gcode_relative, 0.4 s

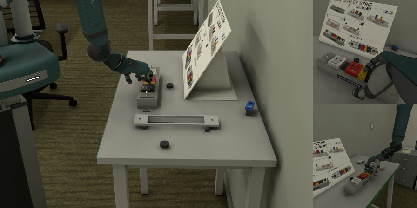R 65 519 913, -39 33 -86, 61 79 2, 35, tips 16 12 124, 17 80 125, 7 44 74. Base. Camera 1156 -211 1536, -71 52 -48, 60 80 -2

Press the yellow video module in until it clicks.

G91 G1 X35.5 Y12.5 Z32.3 A5.6 B-5.9 C0.9 S46.8
M100 (thumb) -1.6 -5.8 0.0
M100 (index) -2.1 10.6 -0.3
